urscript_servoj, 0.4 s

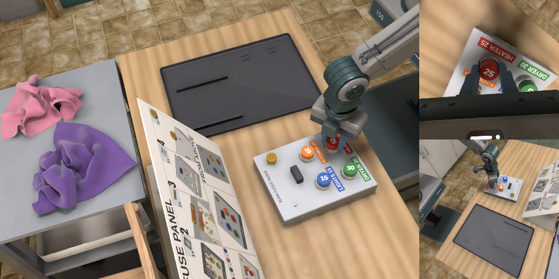R joints -67 52 -54 96 48 58 143, 520 289 62, 0 0 -100, -56 83 0, 31. Torso joints 480. Camera 906 787 999, -11 -55 -83, -93 34 -11
servoj([-1.1765, 0.9008, -0.9363, 1.6748, 0.8410, 1.0140, 2.4925])
rq_move(183)
set_torso([0.480])

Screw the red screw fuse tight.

servoj([-1.1814, 0.9108, -0.9467, 1.6723, 0.8525, 1.0211, 2.5550])
rq_move(254)
